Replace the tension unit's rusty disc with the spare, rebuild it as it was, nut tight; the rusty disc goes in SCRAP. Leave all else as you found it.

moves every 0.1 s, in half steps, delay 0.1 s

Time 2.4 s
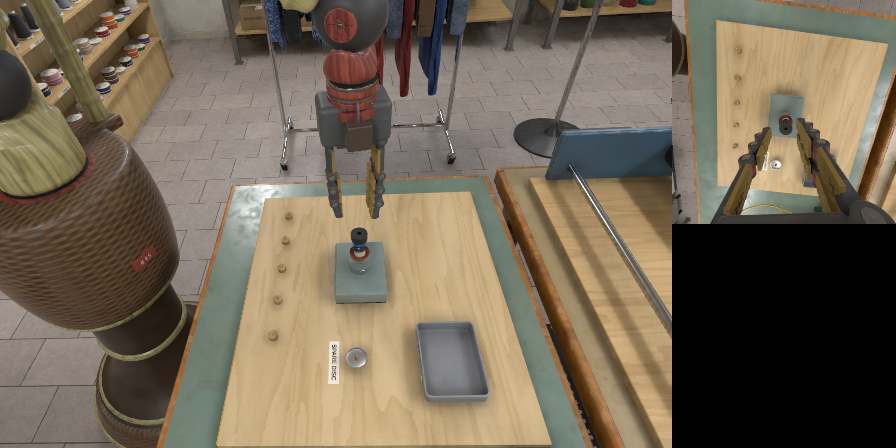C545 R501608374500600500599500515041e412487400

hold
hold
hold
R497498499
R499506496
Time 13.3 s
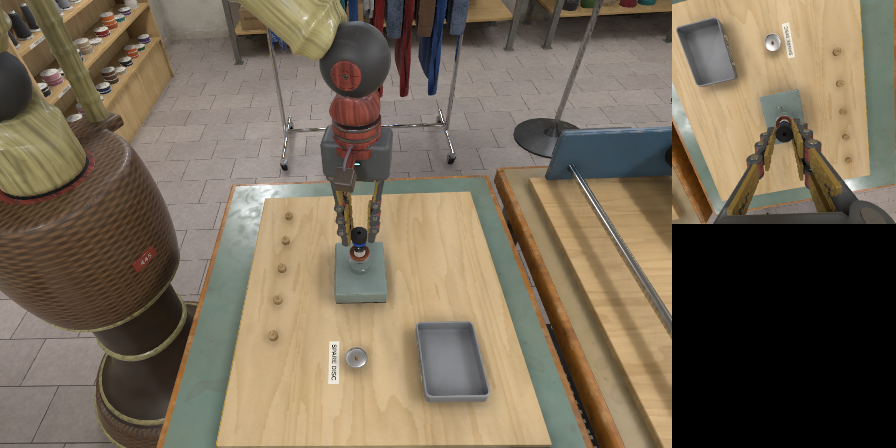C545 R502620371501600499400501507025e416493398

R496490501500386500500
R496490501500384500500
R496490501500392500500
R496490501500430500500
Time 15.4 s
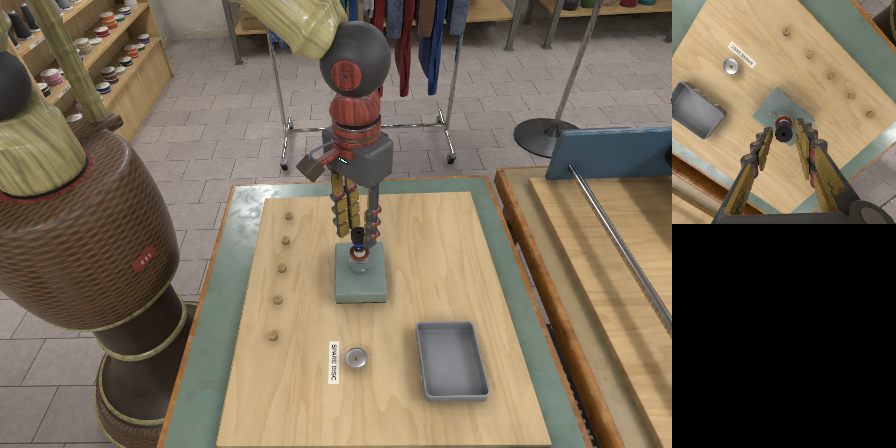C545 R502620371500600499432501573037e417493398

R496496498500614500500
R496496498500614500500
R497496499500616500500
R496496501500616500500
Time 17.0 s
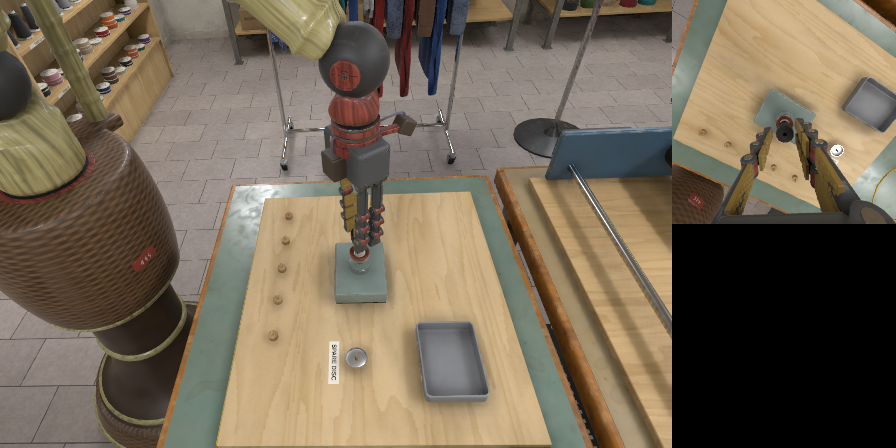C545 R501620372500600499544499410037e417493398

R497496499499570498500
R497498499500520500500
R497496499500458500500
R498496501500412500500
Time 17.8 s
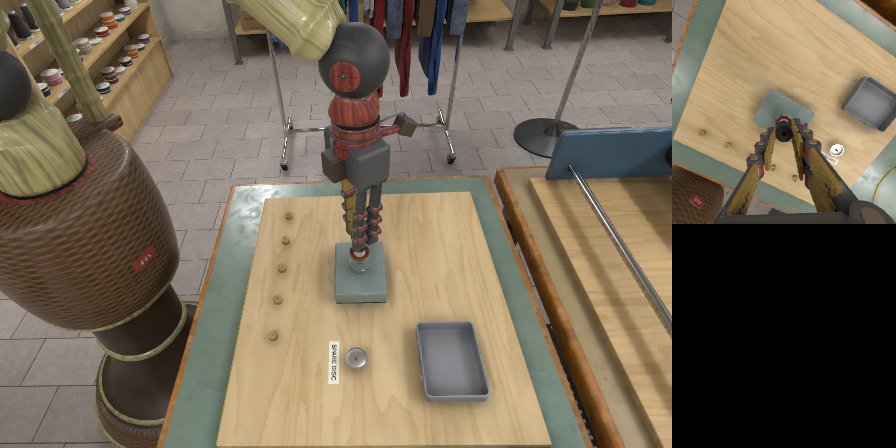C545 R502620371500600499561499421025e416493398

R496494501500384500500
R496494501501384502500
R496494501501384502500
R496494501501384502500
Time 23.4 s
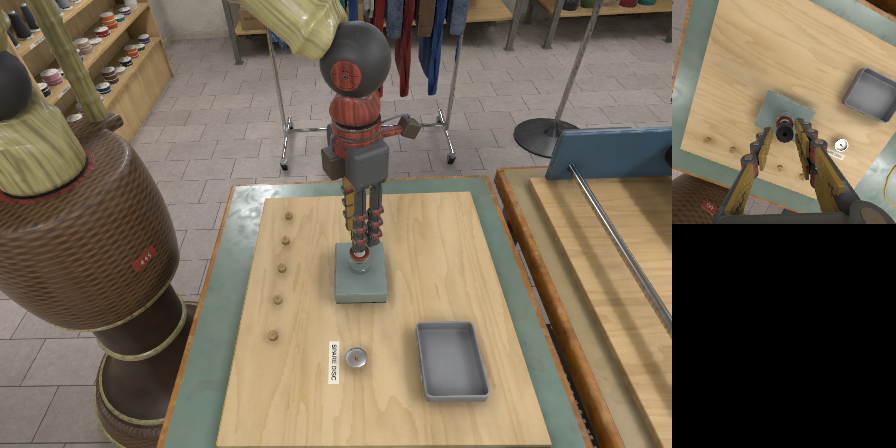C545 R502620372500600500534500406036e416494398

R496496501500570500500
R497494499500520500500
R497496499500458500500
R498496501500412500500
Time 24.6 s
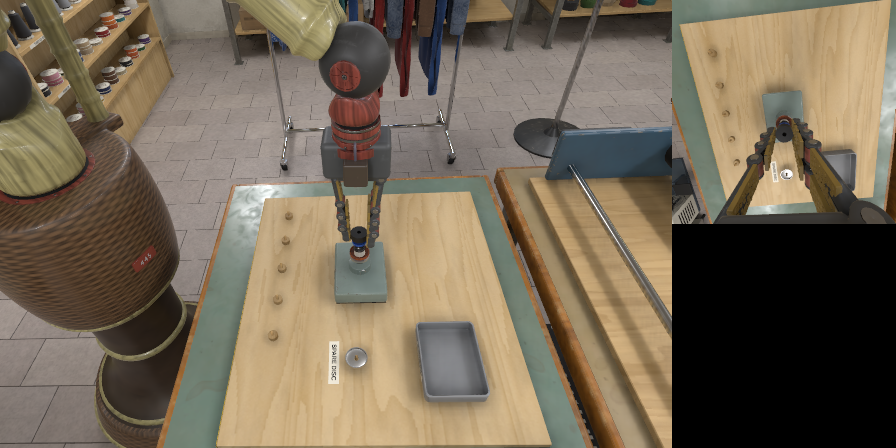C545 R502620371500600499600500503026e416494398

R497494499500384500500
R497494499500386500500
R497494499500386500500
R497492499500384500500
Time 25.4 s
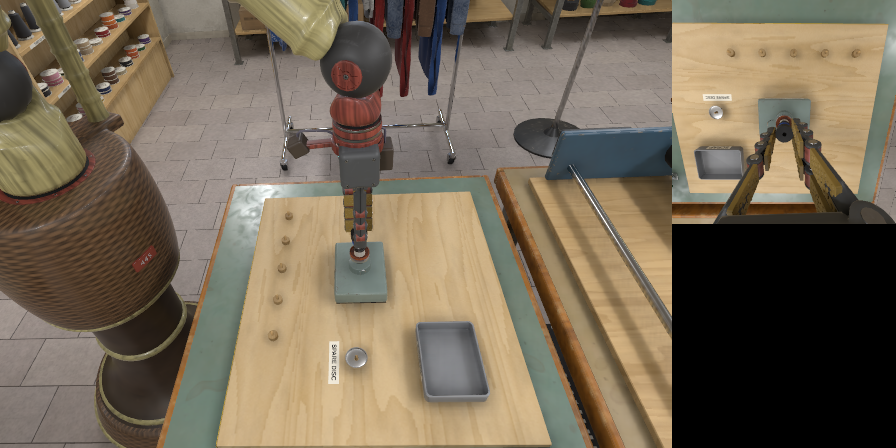C545 R502620371500600499486501599025e416494398

R497492502500384500500
R497492502500384500500
R496492501500384500500
R496492501500386500500
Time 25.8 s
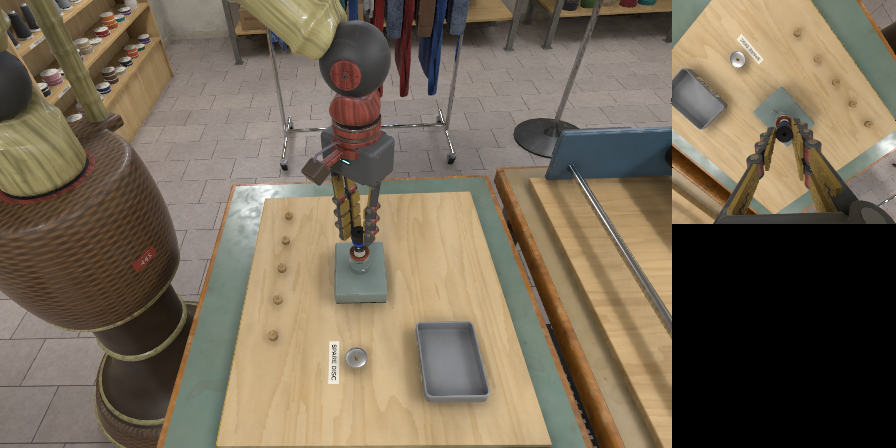C545 R502620371501600499417501556025e416493398

R496490501500386500500
R496490501500384500500
R496490501500384500500
R496490501500386500500
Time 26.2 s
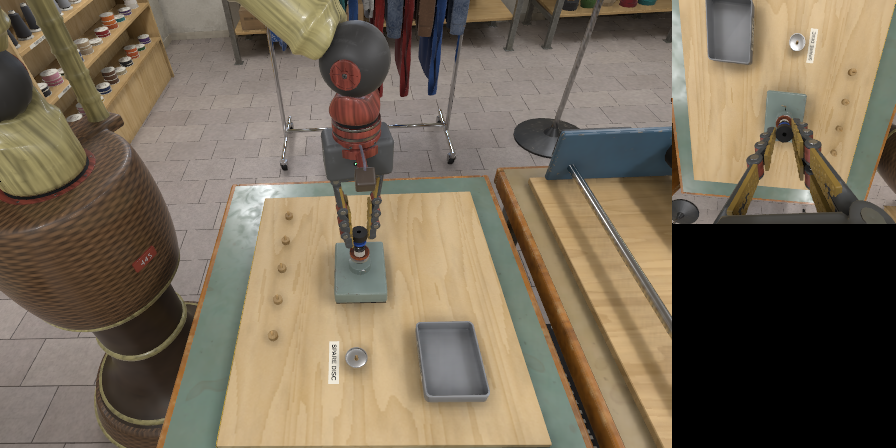C545 R502620372501600500403500476025e416493398

R496490501500386500500
R496490501500392500500
R496490501500430500500
hold
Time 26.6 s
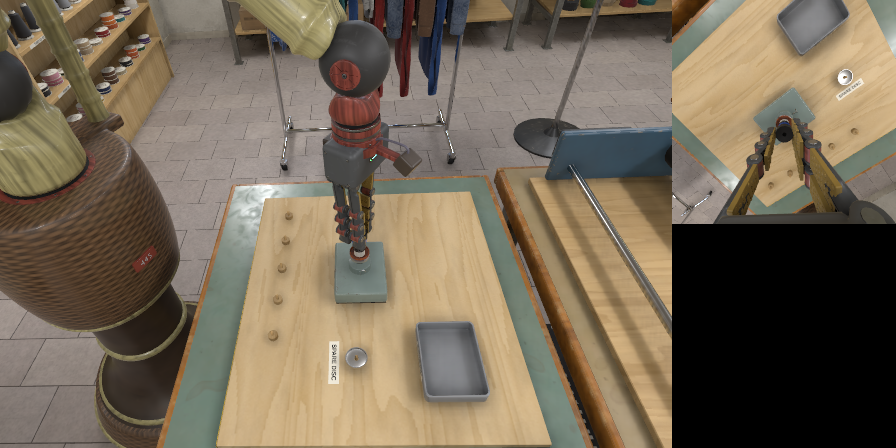C545 R502620372500600500442500419025e416493398

R497490499500496500500
hold
R497490499500500500511
R497494499500502500500
R497496499500510500500
R497496499500548500500
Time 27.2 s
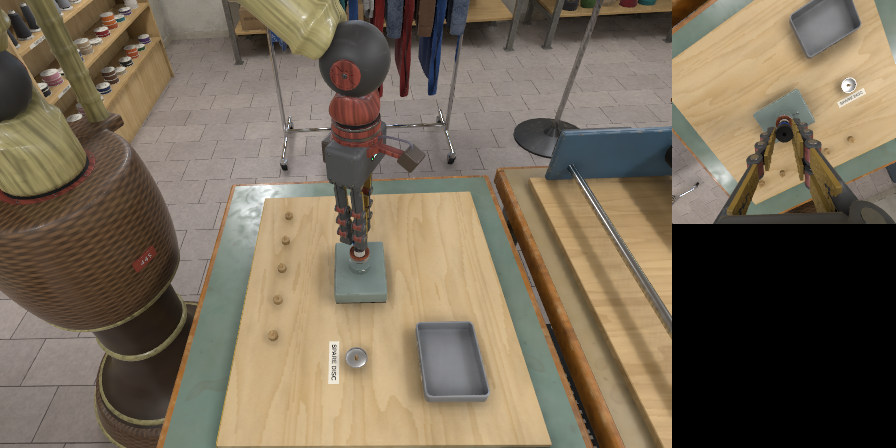C545 R502620372500600500452500412025e416493398

R497498499500590500500
R499500498500612500500
R499500498500614500500
R497498499500614500500
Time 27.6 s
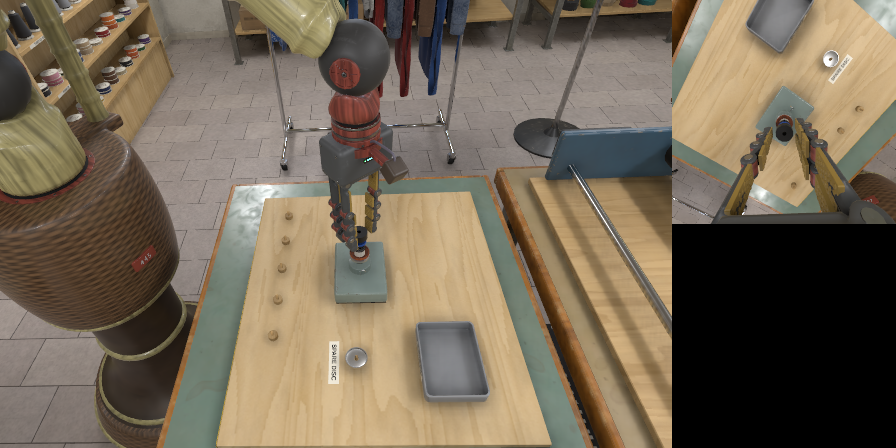C545 R502620372500600499414500449037e416494398

R497496499500614500500
R496496498500614500500
R496496498500616500500
R496496498500616500500
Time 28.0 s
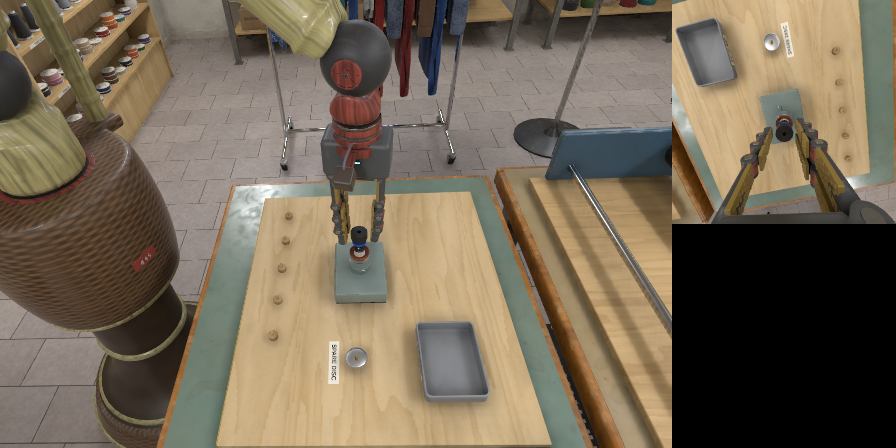C545 R502620372500600499404500529037e416494398

R496496498500614500500
R497496499500614500500
R497498499500614500500
R497498499500614500500
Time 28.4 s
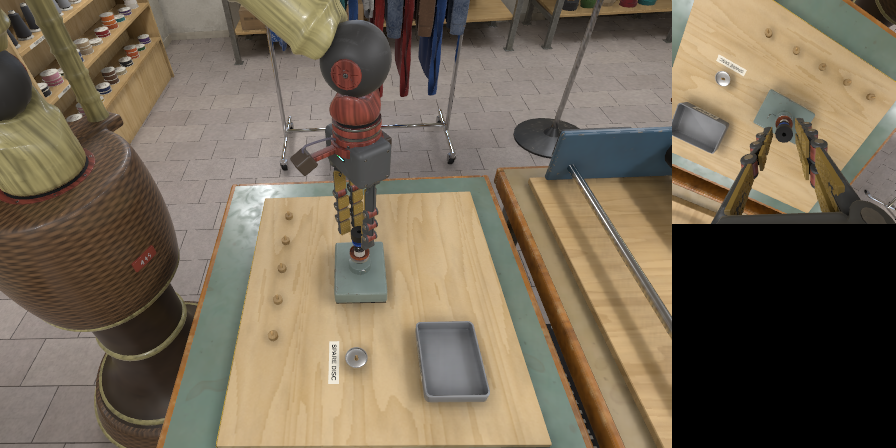C545 R502620371500600499458501591037e416494398

R496496498500616500500
R494496499500616500500
R494496499499614498500
R496496501499614498500
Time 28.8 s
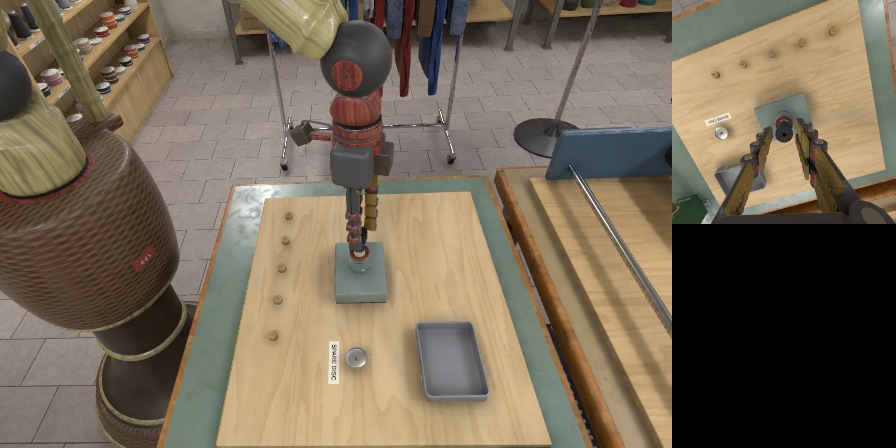C545 R502620371500600499539501592037e416494398

R497496499500614500500
R497496499502614499500
R497496499500616500500
R496496501500616500500
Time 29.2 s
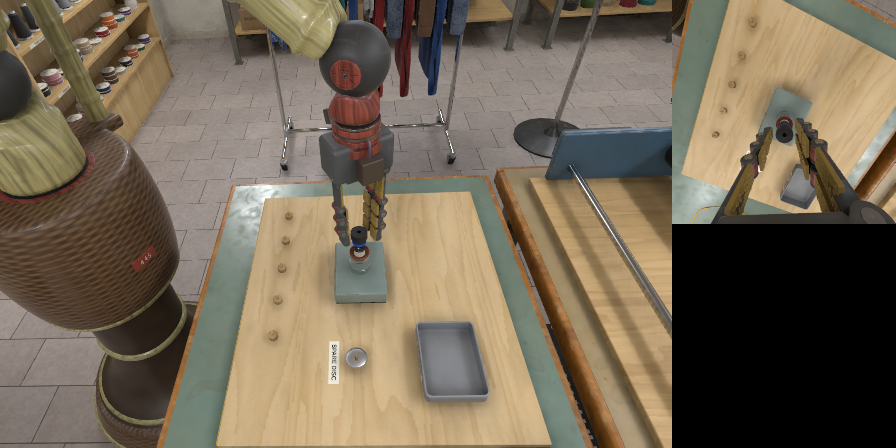C545 R502620371500600499594500534037e416494398

R497496499500614500500
R497496499499614498500
R497496499499614498500
R496498501500614500500
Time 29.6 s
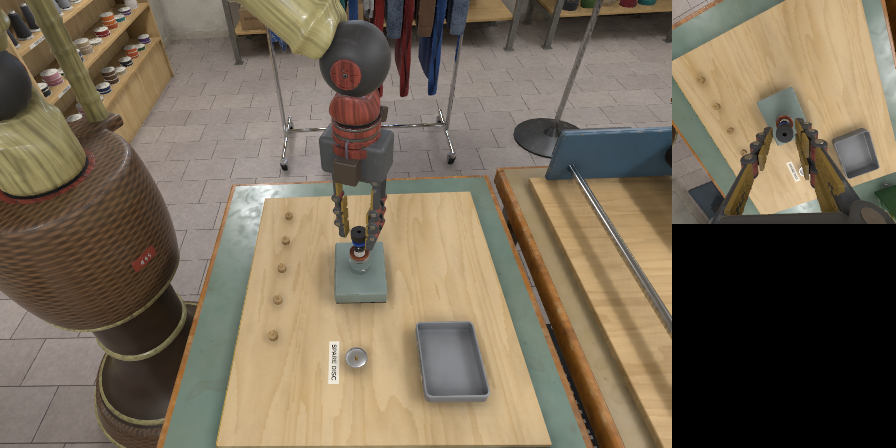C545 R502620371500600499588500453037e416494398

R497498499502616499485
R500496500500616500500
R497496499500608500500
R497496499499568498500
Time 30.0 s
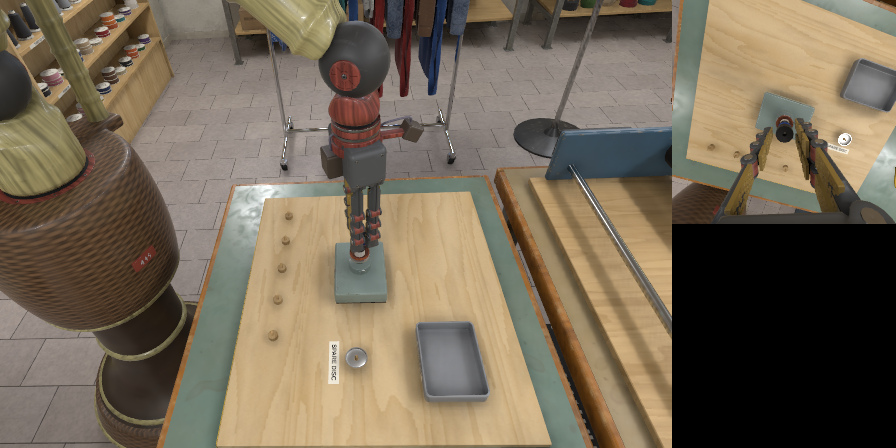C545 R502620372500600500524500403037e416494398

R496496501499520498500
R497496499500460500500
R497496502500414500500
R497496502500390500500
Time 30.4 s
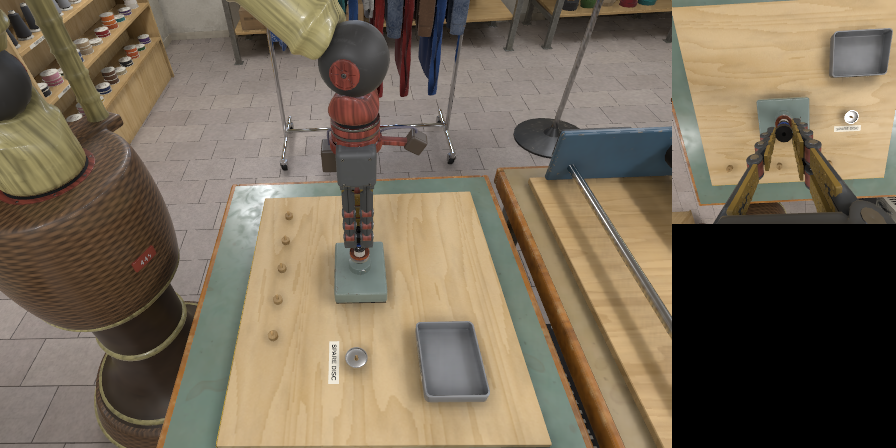C545 R502620371500600499505499400026e416494398

R497494502500386500496
R496494501501386502500
R496494501501388502500
R496494501501388502500
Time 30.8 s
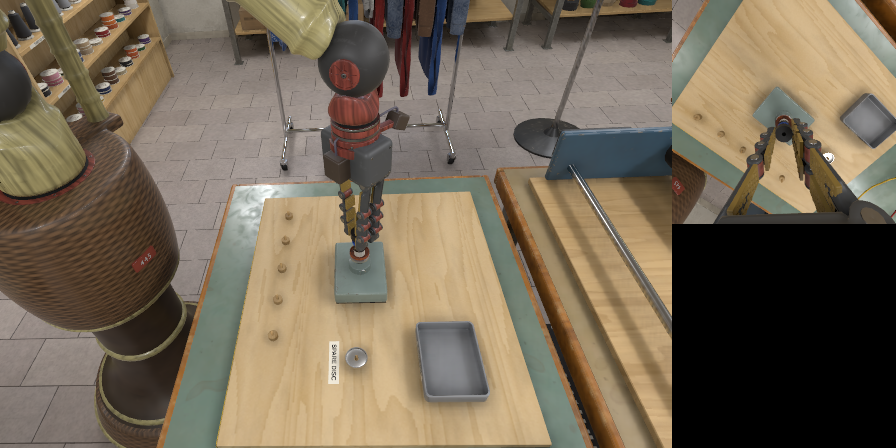C545 R502620371500600499575499434025e416493398

R496494501501386502500
R496494501501386502500
R496494501501388502500
R496492501501388502500
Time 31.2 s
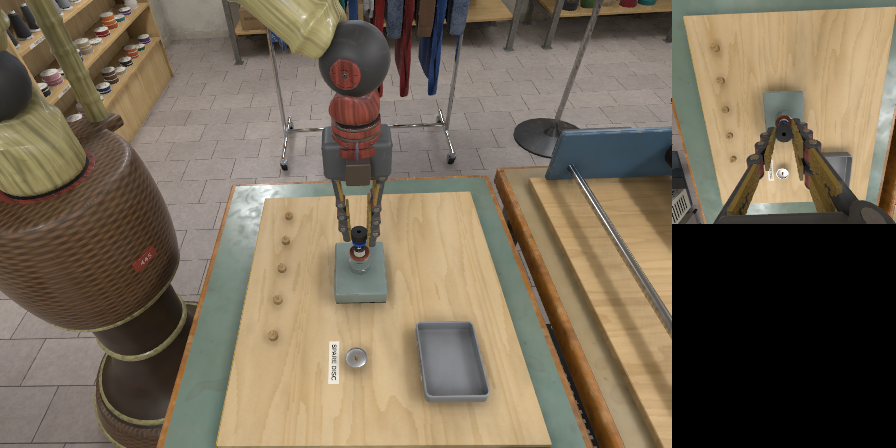C545 R502620371501600499600500509025e416493398

R496492501501386502500
R496492501501386502500
R496492501501388502500
R496492501501388502500
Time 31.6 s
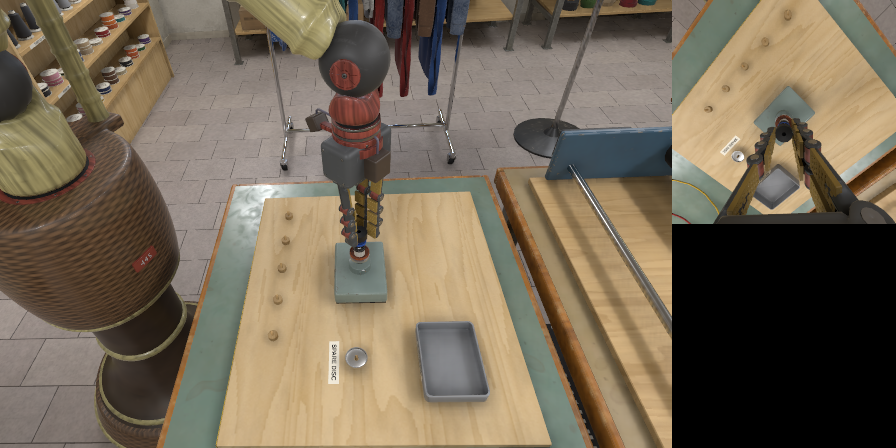C545 R502620371501600499562500579025e416493398

R496492501500386500500
R496492501500386500500
R497492499498386501500
R497490499498388501500
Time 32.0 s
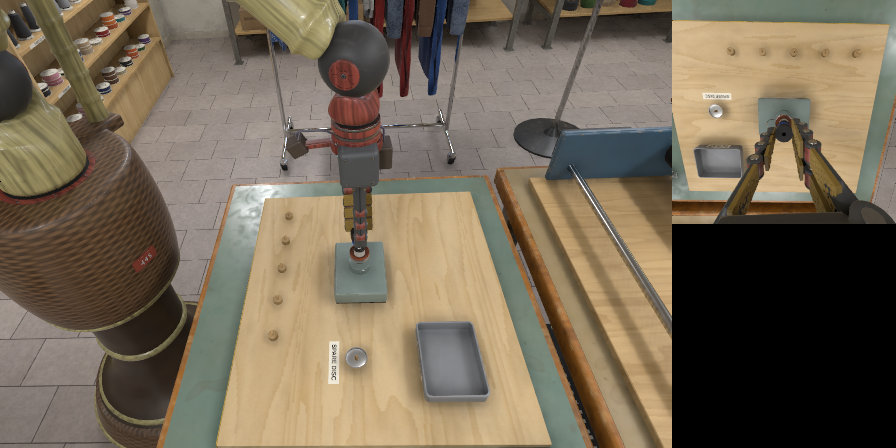C545 R502620371501600500485501599025e416493398

R497490499500388500500
R497490499500388500500
R497490499500388500500
R497490499500388500500
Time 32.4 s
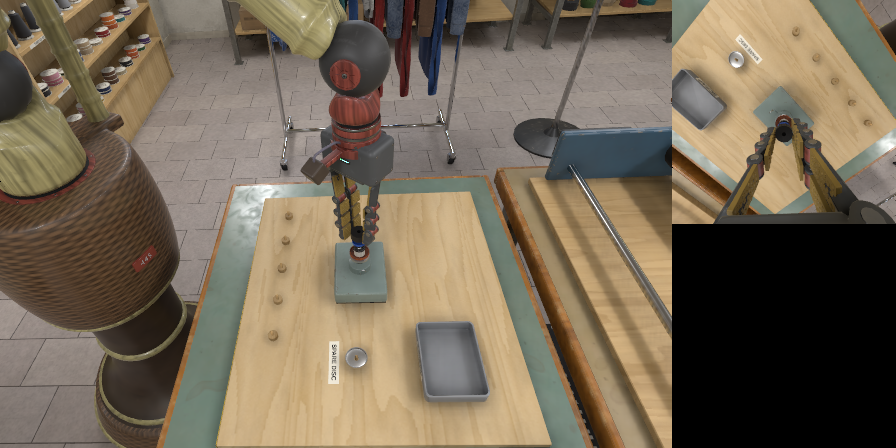C545 R502620372500600500418501557025e416493398

R497490499500388500500
R497490499500388500500
R496498501500396500500
R497500499500432500500
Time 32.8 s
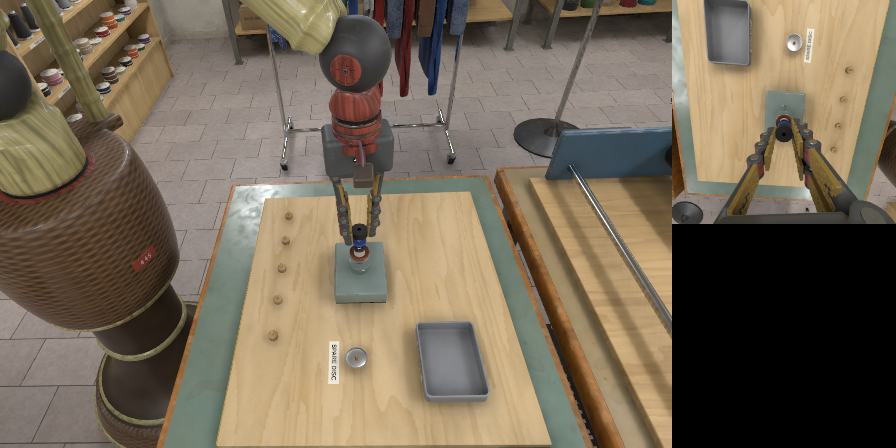C545 R502618372500600500402500480025e416493398

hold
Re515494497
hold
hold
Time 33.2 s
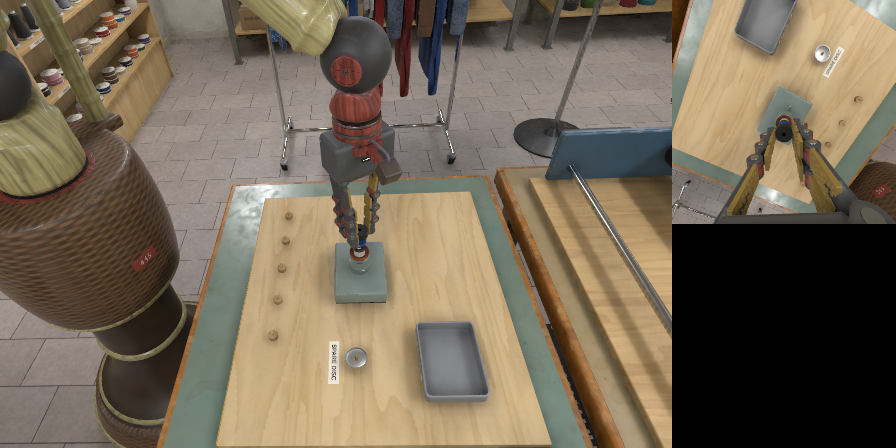C545 R502619372500600499413500452025e416493398

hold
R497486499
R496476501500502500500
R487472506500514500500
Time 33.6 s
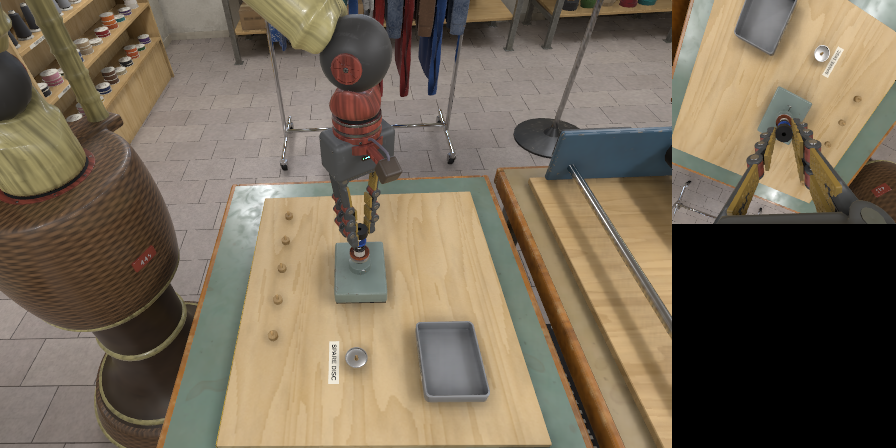C545 R502618372500600499412500452026e416492398

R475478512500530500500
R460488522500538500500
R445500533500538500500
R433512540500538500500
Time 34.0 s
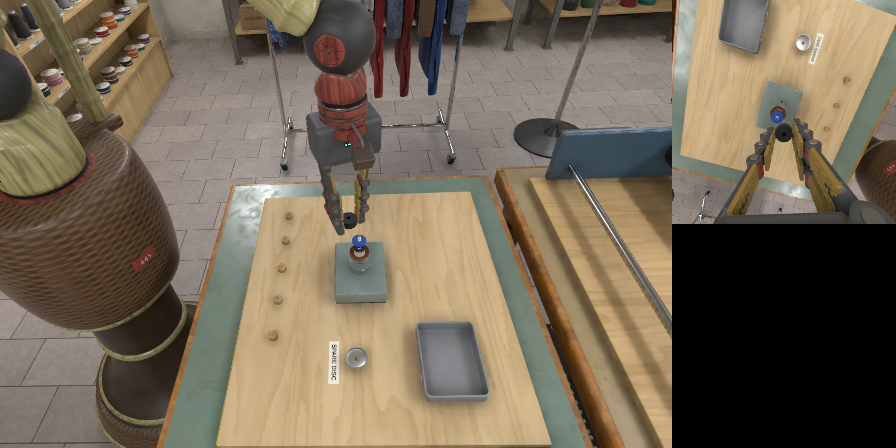C545 R496615375500600499404500471026e412488400

R427518542500538500500
R425524543501538502500
R427528542501538502500
R429534541501538502500
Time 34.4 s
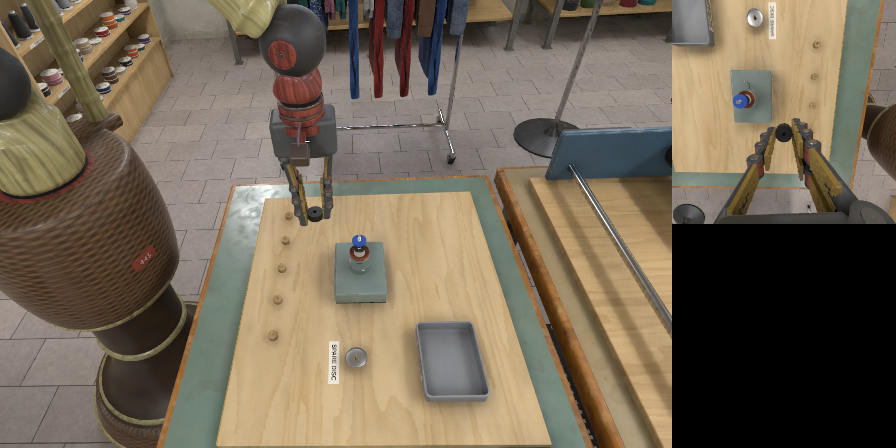C545 R482620385500600499400500499025e403483404

R433538540500538500500
R441540535500538500500
R451538528500534500500
R468530517502522499500
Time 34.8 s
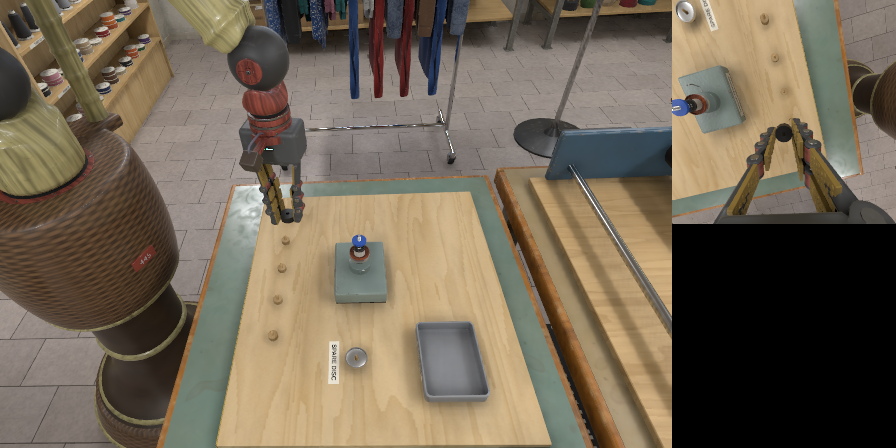C545 R469628393500600499404501527025e399482408

R481524508
Re522504497
R497502499
hold
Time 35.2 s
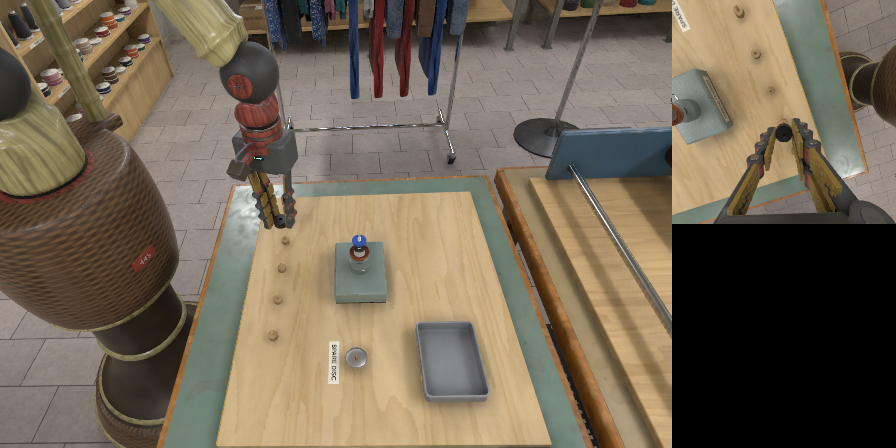C545 R466633394501600499406501533025e400483408

hold
R496508501
R497520502
R497530502
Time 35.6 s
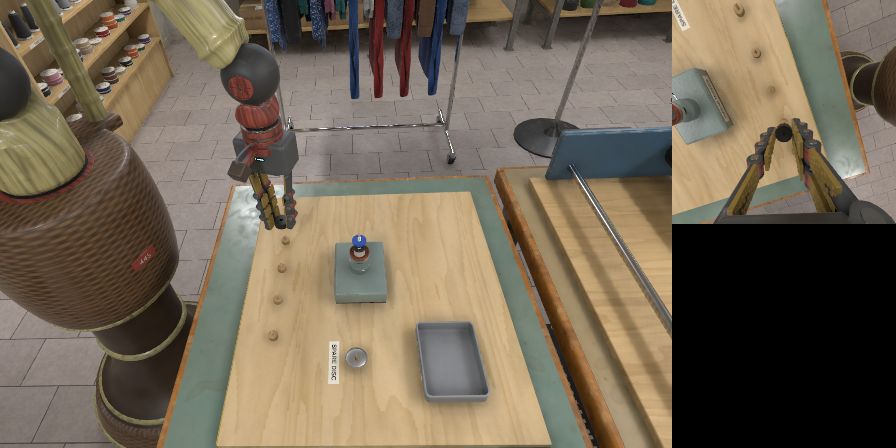C545 R466634395501600499405501533025e400483408

R498532501
R497528499500500500500
R497518499
R497512499
